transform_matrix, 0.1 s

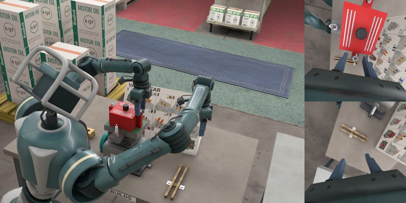R 560 -198 302, 0 0 -100, 34 94 0, 60. L 433 33 308, 1 0 -100, 87 49 1, 45. Base. Camera -318 -991 1165, 52 66 -54, 80 -60 5
right matrix: -0.941 0.339 0.001 0.560 0.339 0.941 -0.005 -0.198 -0.002 -0.004 -1.000 0.302; gripper: 0.060
left matrix: -0.491 0.871 0.006 0.433 0.871 0.491 0.002 0.033 -0.001 0.007 -1.000 0.308; gripper: 0.045
base: 0.000 0.000 0.000

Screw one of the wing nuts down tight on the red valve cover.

left matrix: -0.787 0.617 0.007 0.433 0.617 0.787 -0.001 0.033 -0.006 0.004 -1.000 0.308
